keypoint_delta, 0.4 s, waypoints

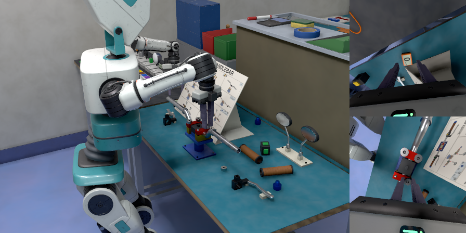R 104 785 1631, 0 100 0, 77 0 64, 24. L -34 856 2215, 3 97 -26, 99 1 12, 62. Base. Camera 930, -2 41 91, 100 5 0

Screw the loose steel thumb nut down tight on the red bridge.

R501501500480499518518499481 L500500501500500498500500499
